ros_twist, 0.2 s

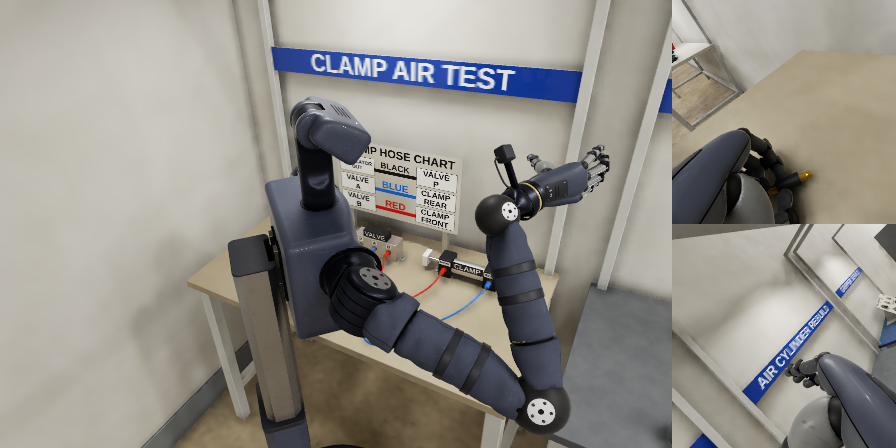R 501 -155 718, 59 81 -3, 79 -57 20, 96, tips 15 -12 123, 21 106 124, 4 106 125, -13 107 122, -28 104 102. L 22 645 -1, -12 25 -96, 95 32 -3, 2, tips 17 -34 106, 19 -57 108, 7 -44 65, -10 -41 58, -21 -40 53. Base. Camera -106 -874 1150, 18 82 -54, 96 -26 -8

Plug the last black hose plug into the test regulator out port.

right_twist: {linear: {x: 0.000, y: 0.000, z: 0.000}, angular: {x: 0.00, y: 0.00, z: 0.00}}
right_gripper: {position: 0.096}
right_thumb: {thumb_x: 0.000, thumb_y: 0.000, thumb_z: 0.000}
right_index: {index_x: 0.000, index_y: 0.000, index_z: 0.000}
right_middle: {middle_x: 0.000, middle_y: 0.000, middle_z: 0.000}
right_ring: {ring_x: 0.000, ring_y: 0.000, ring_z: 0.000}
right_little: {little_x: 0.000, little_y: 0.000, little_z: 0.000}
left_twist: {linear: {x: 0.000, y: 0.000, z: 0.000}, angular: {x: 0.00, y: 0.00, z: 0.00}}
left_gripper: {position: 0.000}
left_thumb: {thumb_x: 0.000, thumb_y: 0.000, thumb_z: 0.000}
left_index: {index_x: 0.000, index_y: 0.000, index_z: 0.000}
left_middle: {middle_x: 0.000, middle_y: -0.003, middle_z: -0.005}
left_ring: {ring_x: 0.000, ring_y: 0.000, ring_z: 0.000}
left_little: {little_x: -0.002, little_y: -0.005, little_z: -0.006}
cmd_vel: {linear: {x: 0.000, y: 0.000}, angular: {z: 0.00}}
